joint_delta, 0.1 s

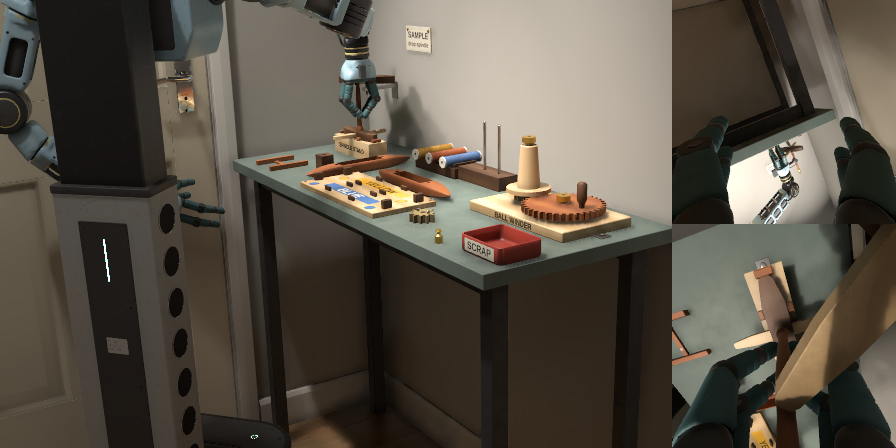R joints 65 26 -67 50 -115 83 -101, 598 -256 911, 2 -2 -100, 52 -85 2, 5, tips 18 -11 130, 19 10 130, -19 5 129, -19 -5 129. L joints -15 23 -56 75 52 42 -148, 312 52 745, 87 -44 -20, 49 79 36, 112, tips 19 66 131, 19 -66 131, -19 -66 131, -19 66 131. Torso joints 784. Base. Camera -1563 -985 1307, 90 34 -29, 34 -94 -5

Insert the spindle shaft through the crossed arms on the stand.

R502482494468499501489495t500507497i500489495m500491495r500509495 L500500502504502495497500 T499 B500500500
